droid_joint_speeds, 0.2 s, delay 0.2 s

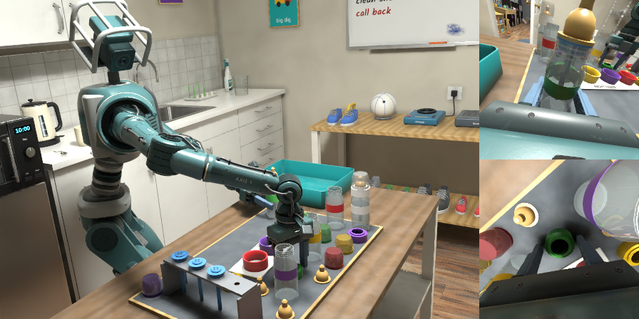R joints 68 78 -88 62 95 -71 -125, 392 -632 836, -1 0 -100, -95 -30 1, 66. L joints 45 -7 -82 62 -30 -8 -103, 480 -280 859, 46 -87 -19, -88 -47 2, 52. Torso joints 397. Base. Camera 50 -1553 1421, 23 93 -29, 96 -26 -8

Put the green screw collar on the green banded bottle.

[0.00, 0.00, 0.00, -0.01, 0.00, 0.00, 0.00, 0.57, 0.00, 0.00, 0.00, 0.00, 0.00, 0.00, 0.00, 0.58, 0.000, 0.000, 0.000, 0.00]
